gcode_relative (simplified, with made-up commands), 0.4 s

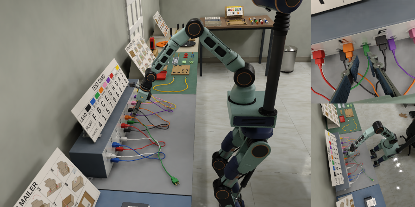R 656 -8 115, 43 1 -90, 4 -100 0, 27. Base. Camera 260 1380 968, 16 -86 -48, -99 -15 -7

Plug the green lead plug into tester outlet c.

G91 G1 X-61.3 Y81.9 Z32.6 A0.1 B0.3 C24.0 S27.1
